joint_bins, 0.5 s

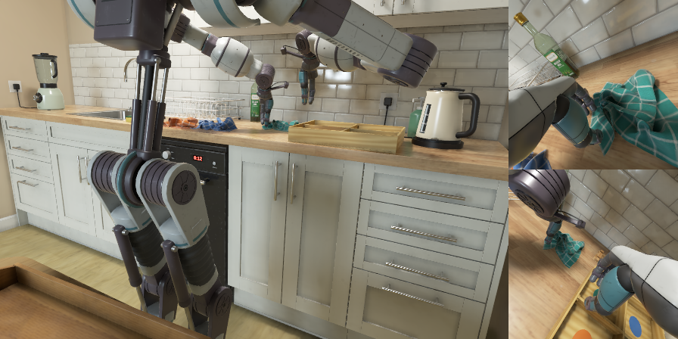R joints 70 45 -60 113 44 -80 49, 692 -137 1069, 0 0 -100, 99 16 0, 35, tips 21 30 153, 30 86 154, 6 86 154. L joints 101 24 -117 79 54 -66 101, 848 120 944, 1 2 -100, -87 -49 -2, 45, tips 21 -25 153, 30 -91 154, 6 -91 155. Torso joints 552. Base. Camera -654 -606 1128, 86 45 -25, 47 -88 3

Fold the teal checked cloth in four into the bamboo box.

128 128 128 128 128 128 128 77 128 128 128 128 128 128 128 128 128 126 126 125 126 127 131 130 98 128 128 128 128 128 128 128 128 128 128 128 128 128
